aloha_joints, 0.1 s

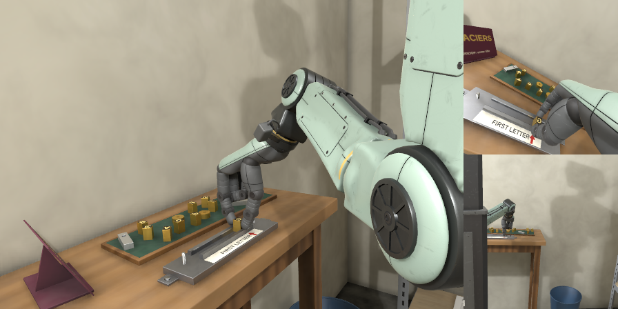R joints 62 1 109 28 -82 -34, 395 -340 38, 7 9 -99, 92 -38 3, 6, tips 20 38 149, 22 72 150, 8 53 77, -14 51 68. Torso joints 694. Base. Camera 153 254 285, 38 -91 -19, -93 -37 -6
[1.077, 0.010, 1.899, 0.485, -1.424, -0.600, 0.05, 0.020, 0.038, 0.149, 0.022, 0.072, 0.150, 0.008, 0.053, 0.077, -0.014, 0.051, 0.068, 0.694, 0.000, 0.000, 0.000]

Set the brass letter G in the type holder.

[1.076, 0.010, 1.898, 0.484, -1.423, -0.600, 0.10, 0.020, 0.034, 0.149, 0.021, 0.078, 0.150, 0.008, 0.052, 0.076, -0.014, 0.050, 0.068, 0.694, 0.000, 0.000, 0.000]
